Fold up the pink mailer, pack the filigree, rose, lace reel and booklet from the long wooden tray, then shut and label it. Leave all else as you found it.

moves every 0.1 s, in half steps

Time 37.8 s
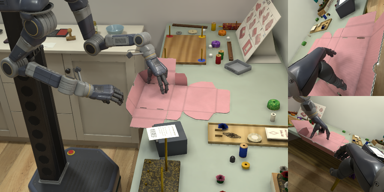C532 R457729605532586539594467495043t515519624i521577625m504577625r488578621l473580609e351687624 L507736642500600500439500579096t515513623i524394624m506394626r490460566l478461559e429703703

R534570484t500499500i501500500m500499500r500499500l500499500 L500540500
R557532481i500499500 L500522500
R567490481500500500500 L496520503m499497500
R565474497 Lt500499500
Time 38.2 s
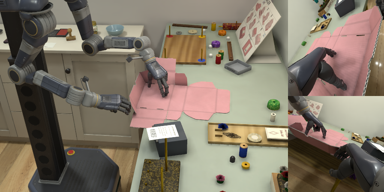C532 R467736601533586540594467493043t515518624i521577625m504576625r488577622l473579609e360695618 L507739642503600498439503579096t515513623i524394624m507396625r490460566l478461559e428704704

R554476517 Lm499497501
R536482533 Lm499496501
R521488541t500501500i501500500r500499500l500499500 L497518504t501499501
R511494542m500499500 Lm499495501
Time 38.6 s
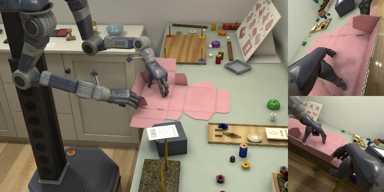C532 R475732607533586539594467493042t515518624i520574625m504576625r488577622l473579609e363697615 L507739642503600498439503579096t515513623i524394624m507396625r490460566l478461559e427704704

R505498539t500503500i501498500m500496500r500496500l500497500 Lm499494501
R504502533t501505500i500497500m500499500l500496500
R506502527t501513498i500493499m500497499r500494500l500494500 Lm499494501
R507504521t501508499i500496500m500499500r500495500l500495500 Lt501498501m499493501
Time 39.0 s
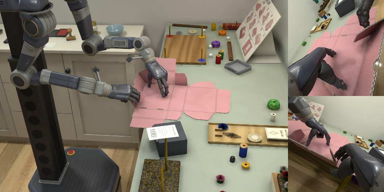C532 R476732614533586539594467493034t515523624i521571625m504574625r488573622l472575609e361696615 L507739642503600498439503579096t515513623i524394624m507396625r490460566l478461559e427704704

R506506517t500505499i500497500m500498500r500494500l500494500
R505506511t500501500i500498500m500497500r500495500l500495500 Lm498493500
R505504509t500502500 Lm498493499
R507502509i500498500m500497500r500498500l500498500 Lm498493499
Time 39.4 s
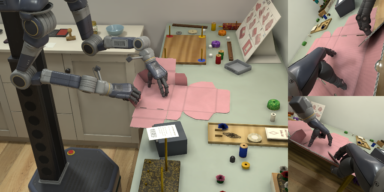C532 R477733617533586539594467493025t516529623i520567625m504571625r488566622l472568609e361696615 L507739642503600498439503579096t515512623i524394624m507393626r490460566l478461559e427704704

R507502509t500502500i500498500r500498500l500498500
R505502507t500502500i500498500m500498500r500498500l500498500
Rt500502500i500498500m500498500r500498500l500497500 L496518501t500498501
Rt500502500i500498500m500498500r500498500 Lm499499501
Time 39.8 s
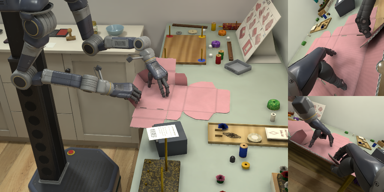C532 R478733618533586539594467493020t516531623i520565625m504568625r488564622l472566609e362697614 L508739642502600499439503579096t516513623i524394624m506389624r490460566l478461559e428704704

Rt500502500i500498500m500498500r500498500l500498500 Lm499501501
Rt500503500i500498500m500498500r500498500l500498500 Lt499498501
Rt500504499i500497500m500498500r500498500 Lm500502502
Rt500505499i500496500m500497500r500498500l500498500 Lm500503502
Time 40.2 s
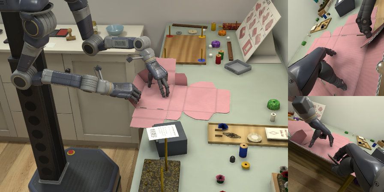C532 R478733618533586539594467493017t516533624i520563625m504566625r488562622l472563609e362697614 L508739642502600499439503579096t515513623i524394624m505389625r490460566l478461559e428704704

Rt500507498i500495499m500497500r500498500l500498500 Lt500497501m500504502
Rt500508498i500495499m500497500r500498500 Lm500505501
R502500500t500508497i500494498m500497499r500498500l500498500
Rt501508498i500494498m500497499r500498500 Lt500496501m501506501
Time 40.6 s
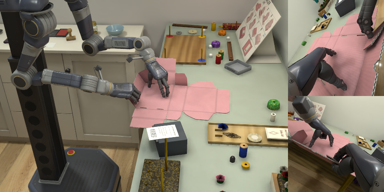C532 R478733618533586539594467493008t516537622i520560625m504562625r488559622l472561609e362697614 L508739642503600498439503579096t515514623i524394624m506390625r490460566l478461559e428704704

Rt500505499i500496499 Lm501507502
R506490499t500501500i500499500m500501500r500501500 Lt499495501
R508476497t500498500i500502500m500503501r500502500l500502500 Lm501508502
R501444492t500497500i500503500m500505501r500504500l500504500 Lt499495502m501509502
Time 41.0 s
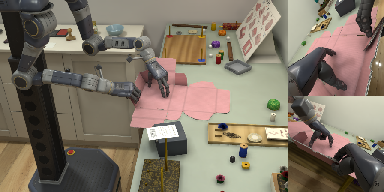C532 R479731618533586539594467493010t515536623i520560625m504562624r488559622l472561609e363697614 L508739642503600498439503579096t515514622i524394624m506390624r490460566l478461559e428704704

R491420489t501497500i500505500m500505501r500505500l500505500
R491442491t501498499i500505500m500505500r500505500l500505500 Lt499494502m500510502
R496480497t500491500i500509500m500507500r500509500l500510500 Lt499493502
Rt499490501r500509500l501510500 Lm500511503
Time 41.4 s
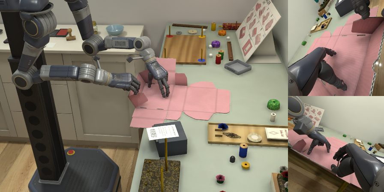C532 R478719616533586539594467493021t516531623i521567625m504568625r488566622l472568610e363697615 L508739642503600499439503579096t515514622i524394624m506390624r490460566l478461559e428704703

R500502500t499491502i500505501 Lt499493502m501512503
hold
Rt500497501i500501501 Lm501513503
Lt499492502
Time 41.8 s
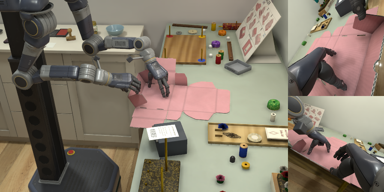C532 R478720616533586539594467493035t515522625i521572626m504572625r488572622l473575610e363697615 L508739642503600498439503579096t515514623i524394624m506391625r490460566l478461559e428704704

Lm500514502
hold
Lt499491502m500515502
Lm500516502
hold
Lm501516502
Lt499490502
Lt498491502m501515503
R502500498t500498500i500502500m500502501r500502500l500501500 Lt498493502
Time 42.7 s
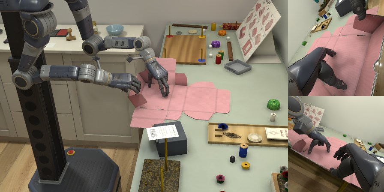C532 R478720616533586539594467493035t515522625i521572626m504572625r488572622l473575610e363697615 L508739642503600498439503579096t515512623i524394624m507394625r490460566l478461559e428704704

R525492479495490495500t500493500i500507500m500507501r500507500l500507500 Lt498495501
R555484453489478492500r500507500
R569478441485472490500m500505500 Lm500513502
R571480439485472490500
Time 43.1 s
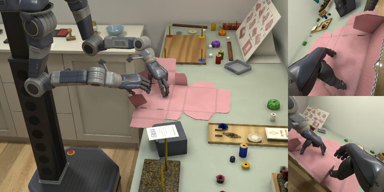C532 R489716606532587537592462511049t515515625i521579626m504579626r488579622l473582610e377703608 L508739642503600498439504579096t515512623i524394624m507396626r490460566l478461559e428704704

R570488441485472490500 Lm500512502
R572498445485472490500 Lm500511502
R573512451483474490500
R576524458483474490500 Lm500510502
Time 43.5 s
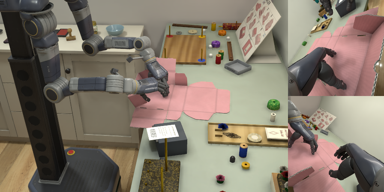C532 R505717594531589534584458535049t515515625i521579626m504579626r488580622l473582610e400705597 L508739642503600498439504579096t515512623i524394624m506395626r490460566l478461559e428704704

R576532462483474490500 L489514505503502496500
R575538464483472490500e580476446 L485510506498502482500
R575540464483472490500 L485504506496500471500t500496500m500506501
R572542463485474490500 L485502506494500469500m500502500
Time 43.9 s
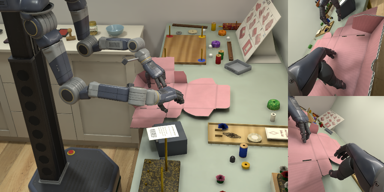C532 R522726586531590530571457556049t515515625i521579626m504579626r488580622l473582610e419700586 L507738642518598496440514579096t514510623i524394624m506403627r490460566l478461559e420705705

R547548484491484493500 L489502505495502477500m500499500
R513556506494494497500 Lm500497499
R499544522 Lt502498501m500495499
R500520530 L498506502498500500500m500494499
